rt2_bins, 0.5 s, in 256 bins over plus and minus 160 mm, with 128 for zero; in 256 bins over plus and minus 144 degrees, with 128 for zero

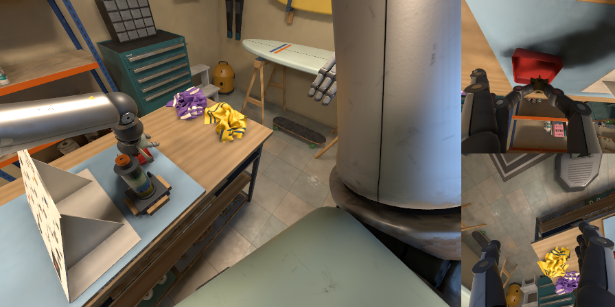R 347 -502 362, 0 0 -100, 0 100 0, 126, tips 0 -75 145, 23 74 147, 0 74 147, -23 74 147. L 702 70 83, 52 18 -83, -34 94 0, 12, tips 0 17 144, 23 -88 141, 0 -13 146, -23 -81 144. Base. Camera 123 -41 578, 57 -33 -75, -50 -87 0

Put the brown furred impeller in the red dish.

0 128 128 128 128 128 128 0 128 128 128 128 128 128 128 128 128 128 128 128 144 126 103 128 128 128 255 128 128 128 128 128 128 128 128 128 128 128 128 128 128 128
